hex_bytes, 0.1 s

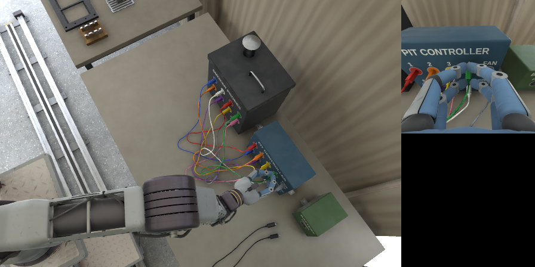R 248 1040 186, 80 36 48, 52 0 -86, 0, tips 19 -7 145, 18 5 144, -18 10 145, -18 -8 145. Base. Camera 1175, 0 95 32, 100 0 0

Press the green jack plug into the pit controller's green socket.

807804797800800800E1E80078C80D80088181A80087F81A80077481B800800800
